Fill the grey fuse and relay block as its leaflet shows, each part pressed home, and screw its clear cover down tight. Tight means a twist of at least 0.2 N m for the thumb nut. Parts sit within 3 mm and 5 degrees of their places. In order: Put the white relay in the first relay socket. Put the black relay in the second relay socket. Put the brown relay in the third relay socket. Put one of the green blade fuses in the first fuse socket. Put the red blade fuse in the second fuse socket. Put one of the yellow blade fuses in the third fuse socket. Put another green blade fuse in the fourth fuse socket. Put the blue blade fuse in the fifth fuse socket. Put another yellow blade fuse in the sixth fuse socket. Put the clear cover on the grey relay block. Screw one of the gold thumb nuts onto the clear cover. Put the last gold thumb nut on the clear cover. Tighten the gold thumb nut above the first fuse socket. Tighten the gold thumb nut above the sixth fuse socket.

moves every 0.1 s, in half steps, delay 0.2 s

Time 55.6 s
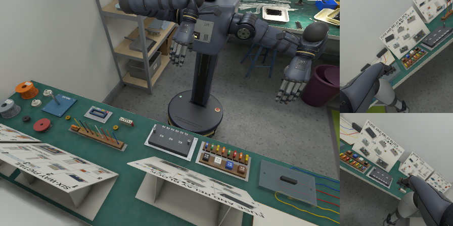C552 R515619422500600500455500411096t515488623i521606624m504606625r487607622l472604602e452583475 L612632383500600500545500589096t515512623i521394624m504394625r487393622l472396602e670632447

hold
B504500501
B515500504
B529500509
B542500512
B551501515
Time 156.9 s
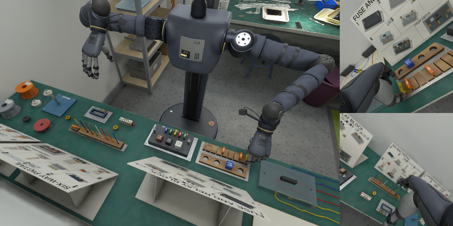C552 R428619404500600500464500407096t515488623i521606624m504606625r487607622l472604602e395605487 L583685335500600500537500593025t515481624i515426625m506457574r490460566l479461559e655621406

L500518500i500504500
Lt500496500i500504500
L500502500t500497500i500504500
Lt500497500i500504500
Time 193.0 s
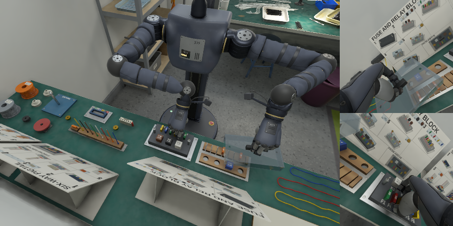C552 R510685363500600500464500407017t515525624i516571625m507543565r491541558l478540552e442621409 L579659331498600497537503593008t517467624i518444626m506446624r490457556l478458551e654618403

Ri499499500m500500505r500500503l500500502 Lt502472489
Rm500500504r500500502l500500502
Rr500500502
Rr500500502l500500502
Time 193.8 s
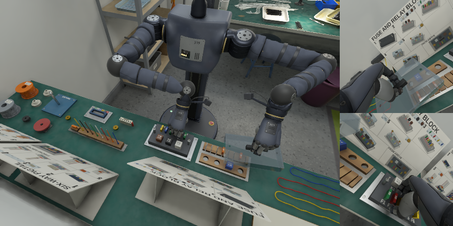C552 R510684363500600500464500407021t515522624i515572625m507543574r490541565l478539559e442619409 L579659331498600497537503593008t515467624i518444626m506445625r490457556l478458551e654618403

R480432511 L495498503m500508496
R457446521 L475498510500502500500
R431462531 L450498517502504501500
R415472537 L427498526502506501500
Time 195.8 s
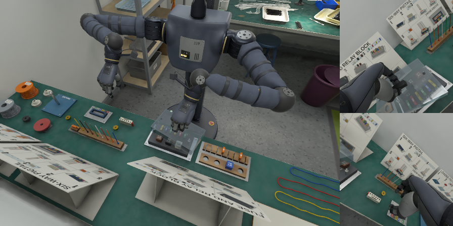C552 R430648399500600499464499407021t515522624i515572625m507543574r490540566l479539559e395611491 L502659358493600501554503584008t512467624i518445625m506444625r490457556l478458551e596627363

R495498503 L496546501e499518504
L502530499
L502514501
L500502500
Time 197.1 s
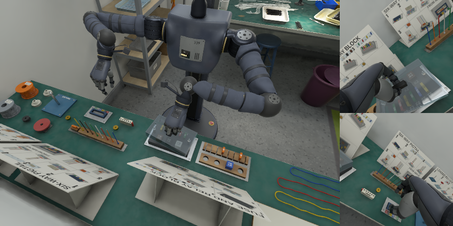C552 R426647401500600500464500407021t515522624i515572625m507543574r490540566l479539559e395611494 L498671359495600500540502592008t511467624i518445625m506444625r490457556l478458551e590633363

hold
hold
Lt505472489m500508497
hold
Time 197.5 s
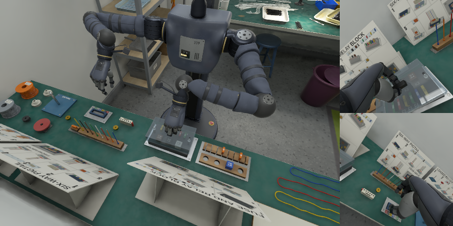C552 R426647401500600500464500407021t515522624i515572625m507543574r490540566l479539559e395611494 L498671359496600499535502594008t512468624i517445625m505444624r490457556l478458551e586633362

hold
hold
L500502500500502500500
L498502499500504500500
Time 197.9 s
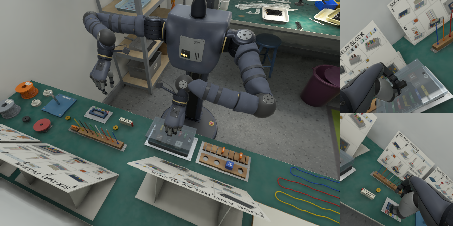C552 R426647401500600500464500407021t515522624i515572625m507543574r490540566l479539559e395612494 L498671359496600499535502594008t512468624i517445625m505444625r490457556l478458551e586633362

L498504499500504500500
L500504500
L500506500
L499506502
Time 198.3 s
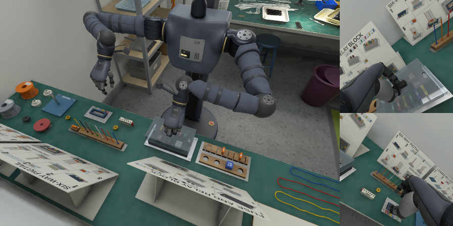C552 R426647401500600500464500407021t515522624i515572625m507543574r490540566l479539559e395612494 L497672359496600499537502593008t512468624i517445625m505444625r490457556l478458551e587633363

L499508502
L502508501
hold
hold
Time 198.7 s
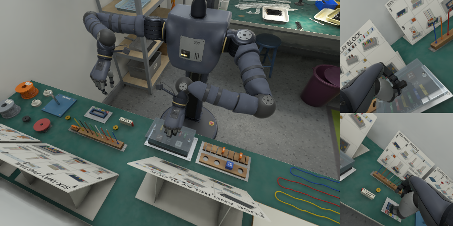C552 R426647401500600500464500407021t515522624i515572625m507543574r490540566l479539559e395612494 L497674359496600499537502593008t512468624i517445625m505444625r490457556l478458551e587634363

hold
hold
hold
L500504500
L500510500
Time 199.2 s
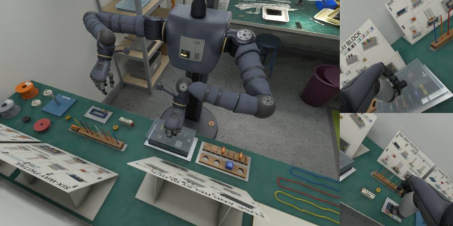C552 R426647401500600500464500407021t515522624i515572625m507543574r490540566l479539559e395612494 L498674359496600499537502593008t512468624i517445625m505444625r490457556l478458551e587634363

L500512500
L500510500t504472489i503517493m500509496
L500506500
Li501516494
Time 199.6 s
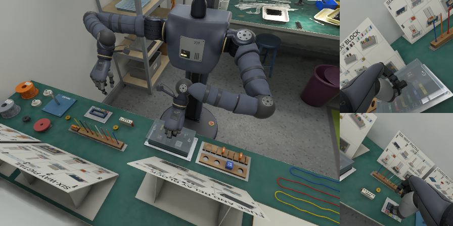C552 R426647401500600500464500407021t515522624i515572625m507543574r490540566l479539559e395611494 L497676359496600499537502593008t512468624i518445625m505444625r490457556l478458551e587636363

Li498510496
R498500499
hold
hold
L498506501t502478493i498509497m500507497
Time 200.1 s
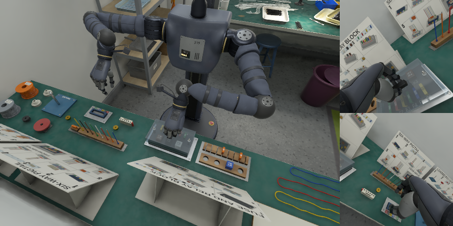C552 R426647402500600500464500407021t515522624i515572625m507543574r490540566l479539559e395611494 L498676359496600499537503593008t513468624i525444626m505444625r490457556l478458551e587636363

L498504501t501493498i499503499m500502499
Lt500501500i500499500m500499500
Lt500502500i500498500m500498500
Lt500503500i500497500m500497500
Lt500504500i500496500m500496500
L502500501t502510499i500487499m500488500r500502503l501502502
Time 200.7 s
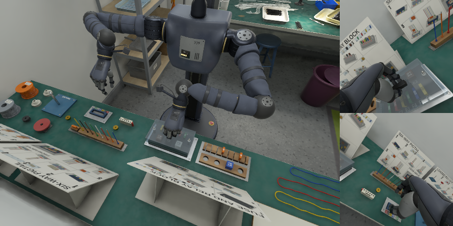C552 R426647401500600500464500407021t515522624i515572625m507543574r490540566l479539559e395612494 L497677359496600499537502593014t512470625i525442626m505442625r490457556l478458551e587636363

Lt502507500i499488500m501488500r500501503l500501503e501492498
Lt502504500i499491500r500502507l501502506
Ll500501504
Lr500500504
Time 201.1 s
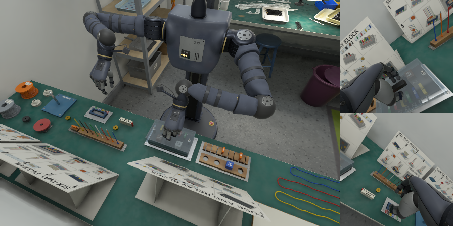C552 R426647402500600500464500407021t515522624i515572625m507543574r490540566l479539559e395612494 L497677359496600499537502593034t514478624i524430626m506429625r490459560l478460554e587635363

Lr500500502l500500502
Lr500500502
hold
Ll501500501
Lr500500501l501500501
Rt500496501i501505501m499500504
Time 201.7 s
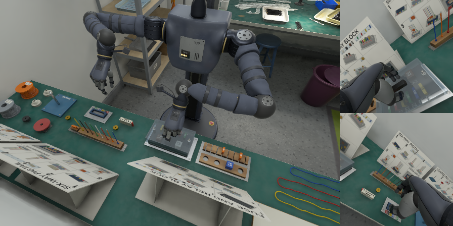C552 R426647401500600500464500407021t515522624i515572625m507543574r490540566l479539559e395612494 L497677359496600499537502593034t515478624i524429626m506429625r490459565l479461559e587635363

Rt500486502i502514502m498505523
Rt500475501i505525501m498528544
Rt500472498i505524499m500552545
Rt500479497i505517497m502552527
Ri504509497m501537507
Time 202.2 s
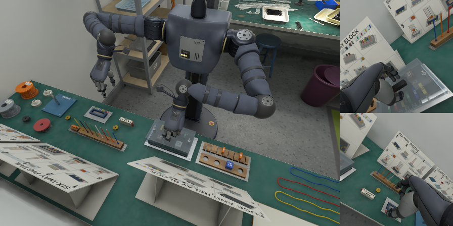C552 R426647401500600500464500407080t515495625i520600626m505579624r490540566l479539559e395612494 L498677359496600499537502593034t515478624i524429626m506429625r490459566l479461559e587635363

Rm501518500
hold
hold
hold
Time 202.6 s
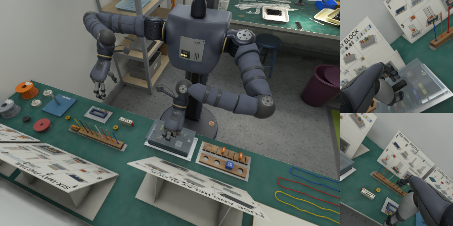C552 R426647401500600500464500407096t515488623i523602625m506605626r490540566l479539559e395612494 L498677359496600499537502593034t515478624i524429626m506429625r490459566l479461559e587635363

hold
R496502499500502500500t500502501i501502500m500499500 L500496500
R476512498500510500500t500515502i501493500m500491500 L500472500
R453524498500522500500t500517502i500490500m500488500 L502448501
R435532497500530500500i500489500m500489500 L511434499
R424536496500534500500t500509499i500490499m500489499 L524432496
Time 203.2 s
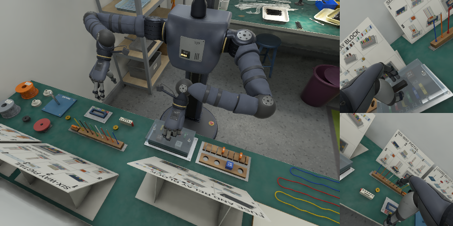C552 R423649401500600500459500409088t515496625i524598626m506601626r490540566l479539559e395613495 L498673359496600499537503593034t515478624i524429626m506429625r490459566l479461559e587632362

R422538496500534500500t500510500i500489500m500489500 L551448489501500498500
R422538496499534502500t500513500i500489500m500488500 L577470482e578476509
R423538494499536502500t500512500i500488500m500488500 L593480478
R423538494500536500500t500509500i500494500m500488500 L599482479
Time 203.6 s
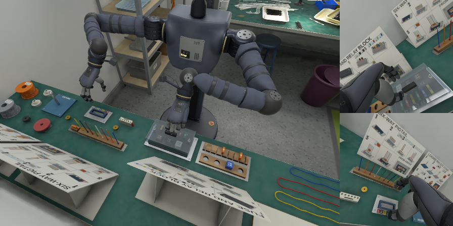C552 R406657400501600500437500422060t515510625i524584625m506586625r490540566l479539559e395615496 L506661358497600499537502593034t515478624i524429626m506429625r490459566l479461559e597626363

R422538496500536500500t500503499m500497499r500500499 L601482480502500499500
R422538496499536502500i500497500m500498500r500501500 L599482477
R422540496499534502500t500502500m500498500r500500499e500500477 L599482477501500498500
R422540496499534502500t501510498i500494499m500493499r500500498l500500498e499500473 L599482479
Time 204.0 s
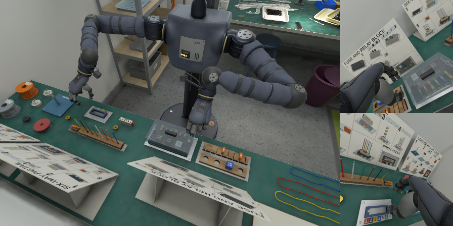C552 R389666399501600500418501442040t515520624i524576625m506575625r490540566l479539559e395616493 L527656353497600500537501593034t515478624i524429626m506429625r490459566l479461559e620624371

R423536494499536502500t500501500i500499500m500499500r500499500l500499500e498502468 L599482479501500498500
R422538496500536500500t501507499i500495499m500496499r500500499l500500499 L599482477
R427536495500536500500t499495501i500501500m500501500r500500501l500500501 L599482477501498498500
R435534497499534502500 L599482479
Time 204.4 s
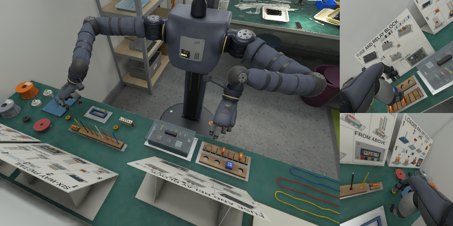C552 R372674398500600500406500466032t515525623i524571625m506572625r490540565l479539559e394617487 L549652348498600499537501593034t515478624i524429626m506429625r490459566l479461559e640621385

R447530496499526502500m500502501r500500501 L597482479501500498500
R461532498499518502500 L593484479
R476538498 L573488484501500498500
R486542498500502500500 L550492491
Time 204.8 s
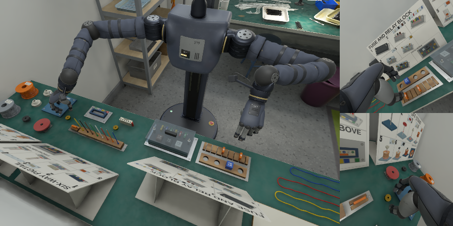C552 R358682397500600500401500488035t515522624i524572625m506572625r490540566l478539559e394619479 L571649343499600500537501593034t515478624i524429626m506429625r490459566l479461559e653617402

R494530500 L524496494
R498514499
R500504500 L500500500
hold
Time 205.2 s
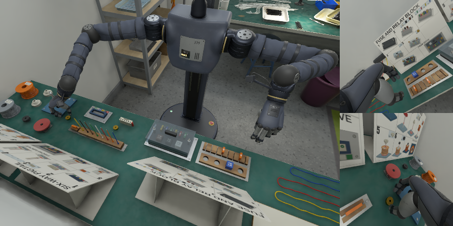C552 R356689397500600500401500490036t515521624i524572625m506573625r490540566l478539559e394621477 L580647341500600500537500593034t515478624i524429626m506429625r490459566l479461559e656616407

hold
L500500500
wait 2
R504510499
R509520498
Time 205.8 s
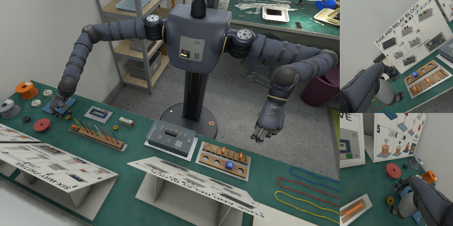C552 R356689397500600500401500490036t515521624i524572625m506573625r490540566l478539559e394621477 L580647341500600500536500593034t515478624i524429626m506429625r490459566l479461559e656616407

R508522500
R502516501t500504500i500497500m500495500
R500516500t500505500
R500516500t500505500i500496500m500495500
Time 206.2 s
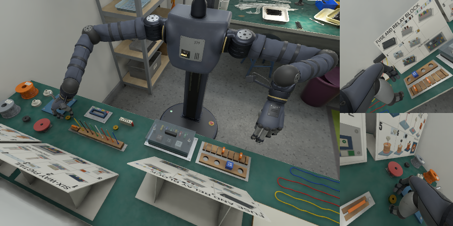C552 R357693397500600500401500490036t515521624i524572625m506572625r490540566l478539559e395622477 L580647341500600500536500593034t515478624i524429626m506429625r490459566l479461559e656616407

R500510500t500504500i500497500m500495500
Rt500504500i500497500m500495500
R502500501t500504500i500497500m500494499
Rt500501500i500497500m500500499
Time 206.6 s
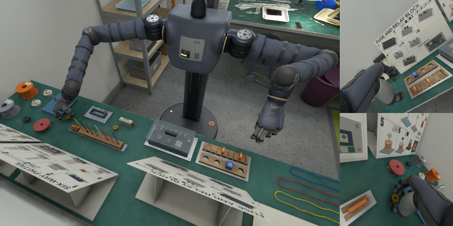C552 R357696397500600500401500490025t515527624i524567625m506566626r490540566l478539559e395623476 L580647341500600500536500593034t515478624i524429626m506429625r490459566l479461559e656616407

Rt500499500i500497500
Ri500496501m500501500
hold
Ri500495500
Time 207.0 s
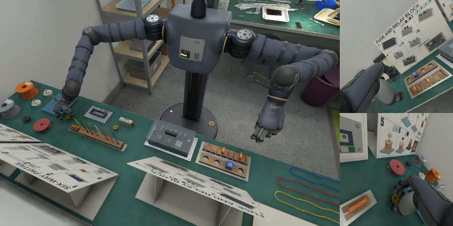C552 R357696397500600500401500490022t515527624i524564625m506566625r490540566l478539559e395623476 L580647341500600500536500593034t515478624i524429626m506429625r490459566l479461559e656616407

Rt501506499i500498499m500497499
Rt501511498i499497498m500496498r500500497l501500497
R500496500
R500472500t501511497i499495498m500495498r500500497
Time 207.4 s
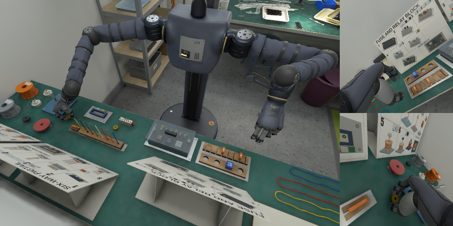C552 R357696397500600500401500490020t515528624i524561626m506565625r490540566l478539559e395623476 L580647341500600500536500593034t515478624i524429626m506429625r490459566l479461559e656616407

R500446500t501511497i499493498m499494498r500500497l501500498
R500428500t501513496i499492498m499493498l501500498
R500420500r500500497l500500498
R499420502r500500497l500500498e497474510
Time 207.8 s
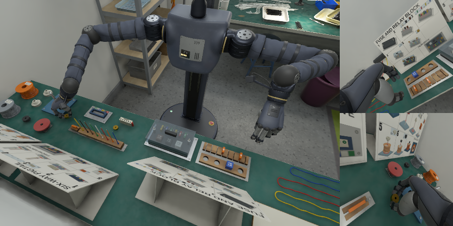C552 R357688397500600500401500490018t515530624i524562625m506564625r490540562l479539556e394620478 L580647341500600500536500593034t515478624i524429626m506429625r490459566l479461559e656616407

R502422501l500500498e500474506
R507422498e501474502
R518428495t500513497r500501498l500501498e501480498
R547448488
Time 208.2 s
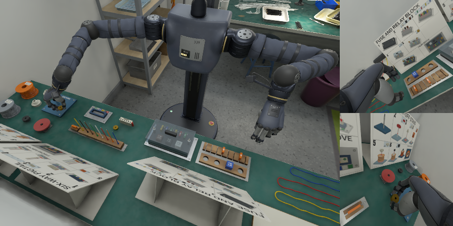C552 R357670397500600500401500490018t515530624i524561625m506564625r490540559l479539553e394614480 L580647341500600500536500593034t515478624i524429626m506429625r490459566l479461559e656616407

R576474481500496500500t500514496m500493497
R591492479r499501499l500501499
R599498477500496500500t501516495i499492498m500492497
R602500476t501518494i498491497m500491496r499502499l500501500
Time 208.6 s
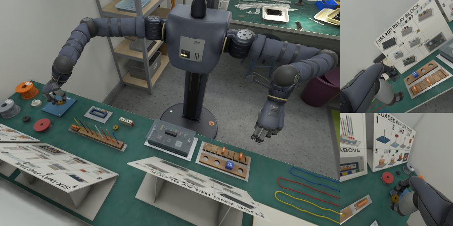C552 R372661393500600499401500488018t515530624i524561625m506564625r490541557l479540551e394613478 L580647341500600500536500593034t515478624i524429626m506429625r490459566l479461559e656616407

R602500474502496499500t501519494l500501500
R602500476502496499500
R602500476500496500500t501516495i499493497m500492497e509492451
R600500475500496500500t501514496i499493498m500493498e513492445
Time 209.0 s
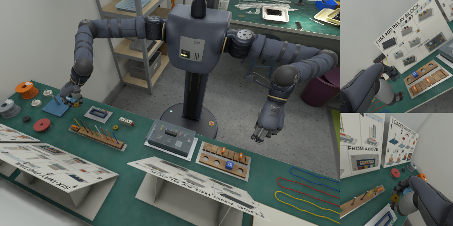C552 R392661389500600500401500486017t514530624i523561625m506564625r490542556l478542551e396612469 L580647341500600500536500593034t515478624i524429626m506429625r490459566l479461559e656616407

R600500475501496498500t501513496i499494498e516494440
R602500476501496498500e522492435
R602500474500496500500r500501500e527478433
R602500476500496500500e536460429
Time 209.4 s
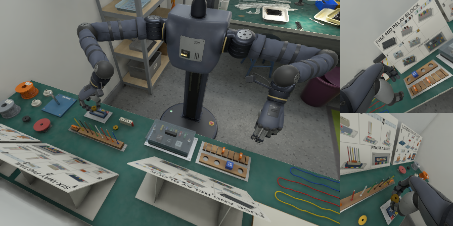C552 R417661383500600499402500482018t514530624i523561625m506564625r490542556l478542551e399610456 L580647341500600500536500593034t515478624i524429626m506429625r490459566l479461559e656616407

R602498476501496498500e544444429
R602498476501496498500t501515496i499493498m500492497e555440428
R600498475500496500500t502517494i499492497m500491496e564448426
R600498475500496500500t502519494i499491497m500490496e569454430
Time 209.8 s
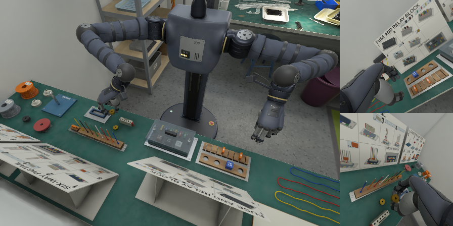C552 R436661378500600499402500480018t514530624i523561625m506564625r490543556l478542551e409600440 L580647341500600500536500593034t515478624i524429626m506429625r490459566l479461559e656616407

R601500478501496498500m499490496e572462434
R601500478501496498500e579464438
R597500477500496500500e580476443
R587508478500496500500e570498448
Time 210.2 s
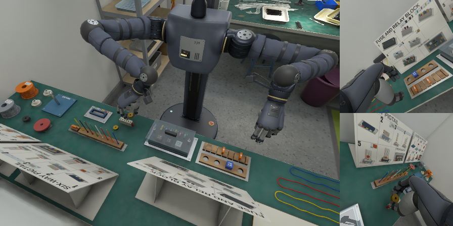C552 R459661373500600499403500477017t515530624i524561625m506564625r490543556l478542551e425591425 L580647341500600500536500593034t515478624i524429626m506429625r490459566l479461559e656616407

R573518482e555510459
R544532489501498498500
R520540495
R507530498t501516495i498493498m500491496
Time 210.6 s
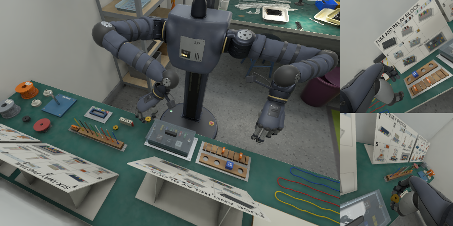C552 R476664368500600500403500475017t515530624i524561625m506564625r490543556l478542551e438592416 L580647341500600500536500593034t515478624i524429626m506429625r490459566l479461559e656616407

R502514501t501513496i499495498m500493497
R499504502
Ri499494498
hold
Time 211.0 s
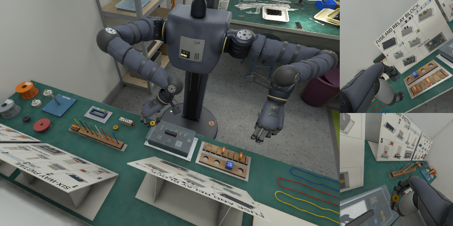C552 R478670368500600500403500475018t515530624i524561625m506564625r490543556l478542551e439595415 L580647341500600500536500593034t515478624i524429626m506429625r490459566l479461559e656616407

hold
hold
R502508499
R504516499
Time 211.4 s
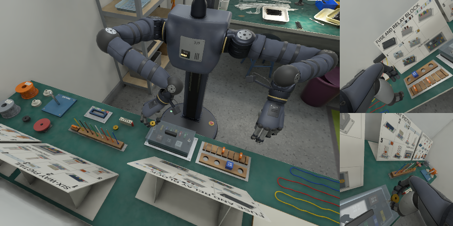C552 R478670368500600500403500475018t515530624i524561625m506564625r490543556l478542551e439595415 L580647341500600500536500593034t515478624i524429626m506429625r490459566l479461559e656616407

R502518501
R500516500
R500512500
R500510500
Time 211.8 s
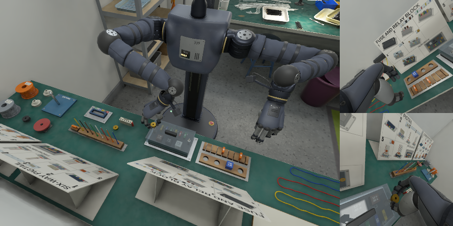C552 R478673368500600500403500475018t515530624i524561625m506564625r490543556l478542551e439597414 L580647341500600500536500593034t515478624i524429626m506429625r490459566l479461559e656616407

R500508500
R500506500
hold
hold
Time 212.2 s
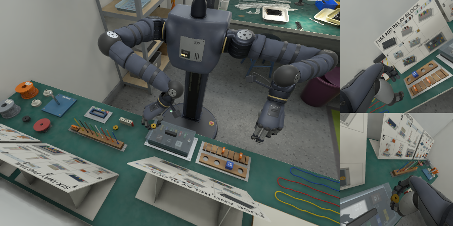C552 R478675368500600500403500475018t515530624i524561625m506564625r490543556l478542551e439598413 L580647341500600500536500593034t515478624i524429626m506429625r490459566l479461559e656616407

hold
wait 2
R499506502500506500500
R499510502500518500500
R500508500500552500500
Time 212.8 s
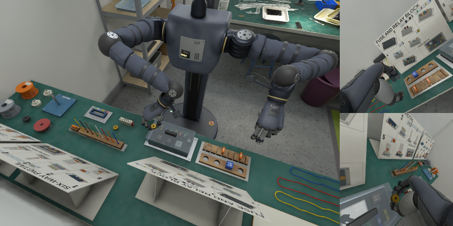C552 R478675368500600500403500475018t515530624i524561625m506564625r490543556l478542551e440598413 L580647341500600500536500593034t515478624i524429626m506429625r490459566l479461559e656616407

R498502499500588500500t501515496m500492497
R499502502500604500500t501516495i499493498m500491497e546514477
R500502500500608500500t502518494m500490496
R500502500500608500500t502519494i498492498e526522486
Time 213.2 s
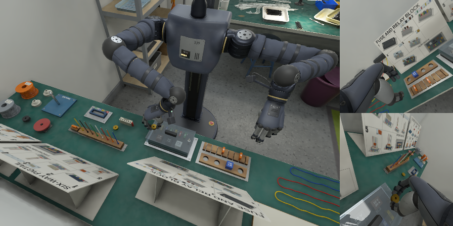C552 R478676368500600500405500532018t515530624i524561625m506564625r490543556l478542551e447602409 L580647341500600500536500593034t515478624i524429626m506429625r490459566l479461559e656616407

R501502502501608498500e517512492
R502502501501608498500
R502502501501600498500t501514496i499493498m499492497
R502502501501562498500t500504499i500497499m500497499
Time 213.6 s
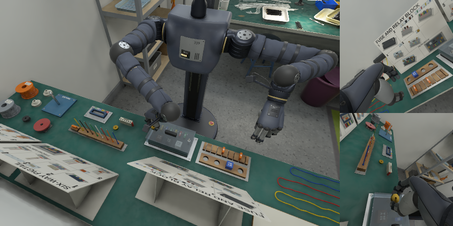C552 R478676368499600500449500586017t515531624i523562626m507564625r490543556l478542551e450606407 L580647341500600500536500593034t515478624i524429626m506429625r490459566l479461559e656616407

R502502499498524499500t499499500i500501500m500501500
R502502499498506499500t500498500i500502500m500502500
Rt500497500i500503500m500503500
Rt500496500i500504500m500503500
